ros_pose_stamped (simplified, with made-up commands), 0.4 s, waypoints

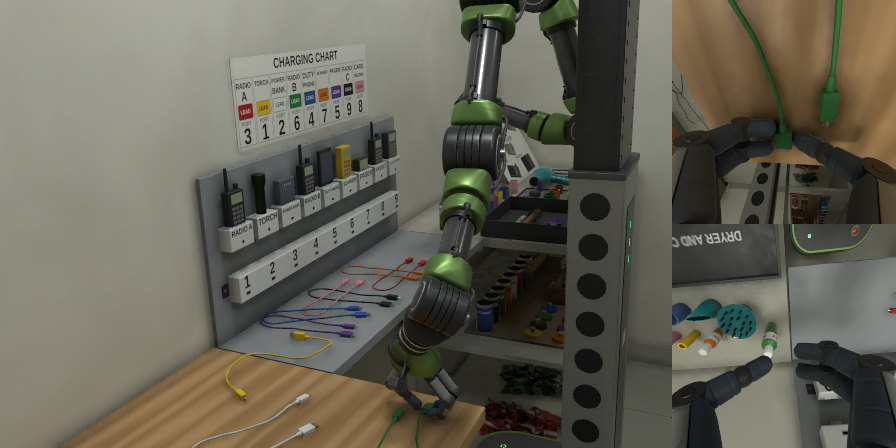R 335 -322 201, 23 1 -97, 0 100 0, 21, tips 0 -20 130, 12 18 131, -12 18 131. L 53 682 2, -10 -20 -98, 99 -15 -7, 19, tips 0 19 129, 12 -16 129, -12 -17 130. Base. Camera -357 1669 646, 48 -83 -27, -87 -48 -6
right_pose: {position: {x: 0.3349, y: -0.3215, z: 0.2008}, orientation: {x: -0.001, y: 0.993, z: 0.002, w: 0.117}}
right_gripper: {position: 0.0212}
right_thumb: {thumb_x: 0.0000, thumb_y: -0.0201, thumb_z: 0.1300}
right_index: {index_x: 0.0115, index_y: 0.0181, index_z: 0.1307}
right_middle: {middle_x: -0.0115, middle_y: 0.0184, middle_z: 0.1310}
left_pose: {position: {x: 0.0535, y: 0.6821, z: 0.0025}, orientation: {x: 0.751, y: 0.651, z: -0.102, w: 0.042}}
left_gripper: {position: 0.0185}
left_thumb: {thumb_x: 0.0000, thumb_y: 0.0188, thumb_z: 0.1288}
left_index: {index_x: 0.0115, index_y: -0.0165, index_z: 0.1294}
left_middle: {middle_x: -0.0115, middle_y: -0.0170, middle_z: 0.1301}
base: {forward: 0.0000, left: 0.0000, turn_left: 0.000}

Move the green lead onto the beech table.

right_pose: {position: {x: 0.3349, y: -0.3214, z: 0.2007}, orientation: {x: -0.001, y: 0.993, z: 0.003, w: 0.117}}
right_thumb: {thumb_x: 0.0000, thumb_y: -0.0207, thumb_z: 0.1303}
right_index: {index_x: 0.0115, index_y: 0.0187, index_z: 0.1311}
right_middle: {middle_x: -0.0115, middle_y: 0.0187, middle_z: 0.1311}
left_pose: {position: {x: 0.0542, y: 0.6803, z: 0.0213}, orientation: {x: 0.751, y: 0.651, z: -0.103, w: 0.042}}
left_gripper: {position: 0.0202}
left_thumb: {thumb_x: 0.0000, thumb_y: 0.0207, thumb_z: 0.1306}
left_index: {index_x: 0.0115, index_y: -0.0175, index_z: 0.1294}
left_middle: {middle_x: -0.0115, middle_y: -0.0180, middle_z: 0.1301}
